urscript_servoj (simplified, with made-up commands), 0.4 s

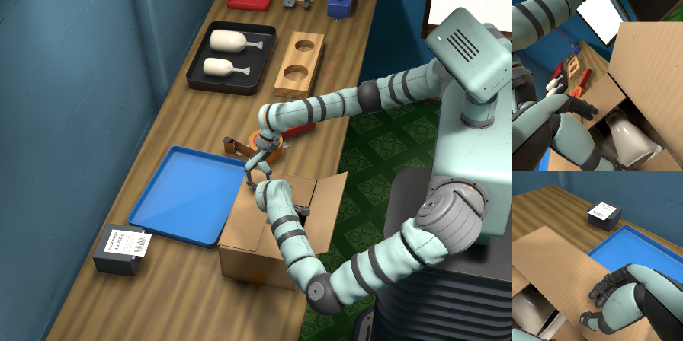R joints 44 25 -35 80 81 -89 68, 503 -57 163, -42 39 -82, 91 18 -38, 18, tips 13 23 105, 18 56 105, 3 52 104. L joints 45 28 -49 93 89 -75 -8, 429 3 158, 0 -2 -100, -13 99 -2, 79, tips 13 4 104, 18 -88 105, 3 -88 105. Torso joints 338. Base. Camera 126 1134 1585, 21 -64 -73, -96 -26 -5
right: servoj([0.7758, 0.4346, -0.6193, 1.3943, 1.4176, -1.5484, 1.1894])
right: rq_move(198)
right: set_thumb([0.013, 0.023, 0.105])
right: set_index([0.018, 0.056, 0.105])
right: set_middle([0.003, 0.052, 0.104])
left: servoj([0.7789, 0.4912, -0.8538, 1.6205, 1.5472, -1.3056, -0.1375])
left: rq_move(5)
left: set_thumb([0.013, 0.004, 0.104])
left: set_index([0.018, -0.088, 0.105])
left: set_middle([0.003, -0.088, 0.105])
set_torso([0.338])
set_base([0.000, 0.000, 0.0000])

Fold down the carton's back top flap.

right: servoj([0.7779, 0.4288, -0.6185, 1.3760, 1.4130, -1.5391, 1.1756])
right: rq_move(173)
right: set_thumb([0.012, 0.023, 0.104])
right: set_index([0.017, 0.056, 0.105])
right: set_middle([0.003, 0.068, 0.108])
left: servoj([0.5899, 0.6606, -0.7193, 2.0498, 1.4405, -1.2293, 0.1793])
left: rq_move(83)
left: set_thumb([0.012, -0.008, 0.105])
left: set_index([0.018, -0.075, 0.106])
left: set_middle([0.003, -0.075, 0.105])
set_base([0.000, 0.000, -0.0002])
